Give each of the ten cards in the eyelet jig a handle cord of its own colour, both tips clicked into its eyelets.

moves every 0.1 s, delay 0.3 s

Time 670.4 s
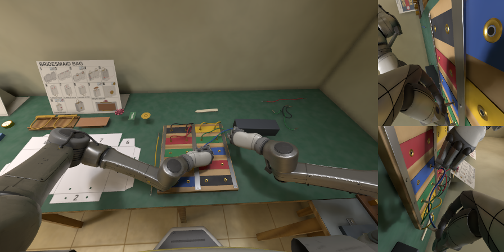C548 R553630355515549586401500517000t519545623i520561624m507548568r489547561e643580268 L514644341510548587401500511000t519456623i520440624m507452570r489455562e401595312 E498549

L499503500t502485493
L499505499t502483491i503515491
L499507499t502480489i504518489
L499508499t502477487i504520487
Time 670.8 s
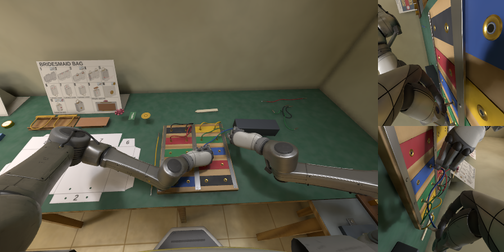C548 R553630355515549586401500517000t519545623i520561624m507548568r489547561e643580268 L514644342510548587401500511000t518456623i519441624m507452568r489453561e402595313 E498549

L498508499t503475486i504523485m500500499
L498506499t503472484i505525483
L499504500t504470481i506527480
Lt504470481
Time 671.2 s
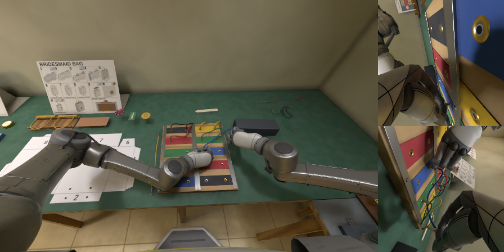C548 R553630355515549586401500517000t519545623i520561624m507548568r489547561e643580268 L514646342510548587401500511000t519456623i519441624m507452568r489453560e402596312 E498549

Lt504470481
Lt504470481
Lt504470481
Lt504470481
Lt503476487i505521486
L498501500t501491496i502508496
L498499499t500501500i500499500
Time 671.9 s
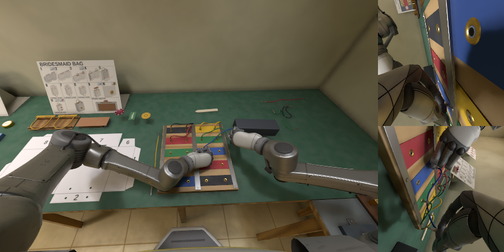C548 R553630355515549586401500517000t519545623i520561624m507548568r489547561e643580268 L514647342510548587401500511000t519456623i519441624m507452567r489453560e402597312 E498549

L498498499
R497499498501500500500 L498497498t500502500
R490501494 L497493492i500499500
R482503489 L494489486t500503500i500497500
